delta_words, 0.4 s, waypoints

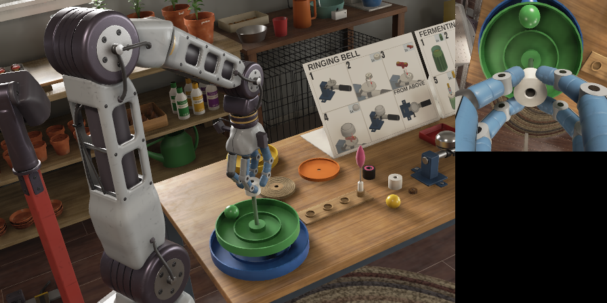R -22 648 1039, 0 100 0, 65 0 76, 11, tips 19 -14 145, 18 13 146, -18 13 145, -18 -15 146. Base. Camera 835, -6 48 88, 99 12 0

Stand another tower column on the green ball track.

R down 48 close 10t500508497i500486494m500487495r500516494
